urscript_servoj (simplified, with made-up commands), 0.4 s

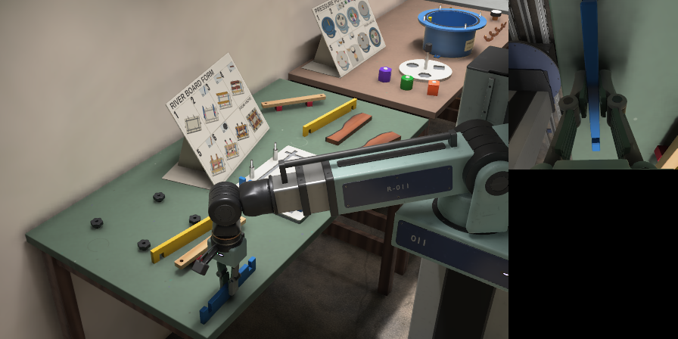R joints 51 80 35 35 0 -80 125, 377 -407 29, 0 0 -100, 7 -100 0, 11. Torso joints 655. Base. Camera 1165 264 994, -67 -51 -54, -59 80 -1
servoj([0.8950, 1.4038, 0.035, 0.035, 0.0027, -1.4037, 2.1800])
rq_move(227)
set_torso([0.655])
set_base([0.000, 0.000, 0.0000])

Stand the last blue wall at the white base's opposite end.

servoj([0.9196, 1.4352, 0.029, 0.029, 0.0030, -1.4350, 2.1991])
rq_move(255)
